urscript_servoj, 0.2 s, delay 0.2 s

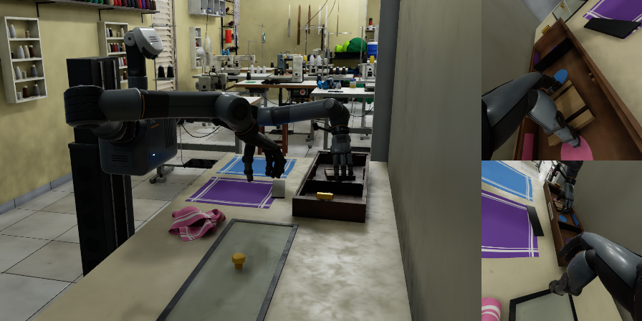R joints 93 97 -83 126 112 -49 -7, 516 -199 131, 0 -1 -100, 60 80 -1, 56, tips 17 11 123, 27 83 125, 6 83 124, -16 83 121. L joints 64 44 -37 56 94 -82 -64, 706 239 25, 7 3 -100, -18 98 1, 96, tips 17 13 122, 29 -106 123, 6 -107 125, -18 -107 121. Torso joints 497. Base. Camera 793 -1398 501, -26 93 -26, 96 27 -1
servoj([1.6285, 1.6921, -1.4513, 2.2074, 1.9585, -0.8494, -0.1275]) # right
rq_move(107) # right
set_thumb([0.017, 0.011, 0.123]) # right
set_index([0.027, 0.083, 0.125]) # right
set_middle([0.006, 0.083, 0.124]) # right
set_ring([-0.016, 0.083, 0.121]) # right
servoj([1.1183, 0.7607, -0.6375, 0.9692, 1.6428, -1.4379, -1.1235]) # left
rq_move(0) # left
set_thumb([0.017, 0.013, 0.122]) # left
set_index([0.029, -0.106, 0.123]) # left
set_middle([0.006, -0.107, 0.125]) # left
set_ring([-0.018, -0.107, 0.121]) # left
set_torso([0.497])
set_base([0.000, 0.000, 0.0000])

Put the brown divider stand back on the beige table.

servoj([1.6284, 1.6912, -1.4513, 2.2065, 1.9586, -0.8496, -0.1276]) # right
rq_move(106) # right
servoj([1.1137, 0.7570, -0.6380, 0.9656, 1.6408, -1.4327, -1.1295]) # left
set_thumb([0.017, 0.011, 0.123]) # left
set_index([0.028, -0.099, 0.125]) # left
set_middle([0.006, -0.104, 0.125]) # left
set_ring([-0.018, -0.104, 0.121]) # left
set_base([0.000, 0.000, -0.0004])
